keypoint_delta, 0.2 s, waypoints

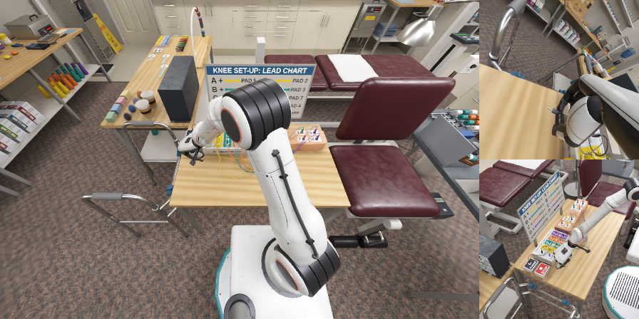R -236 759 544, 11 98 13, -91 5 41, 0, tips 22 54 154, 26 78 157, 9 64 89, -15 61 80, -31 60 72. Base. Head 0 54. Camera 858, 0 81 58, 100 0 0

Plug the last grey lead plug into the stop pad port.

R486494499514490533514491532t506519490i504482489m500500501r500500500l501500500
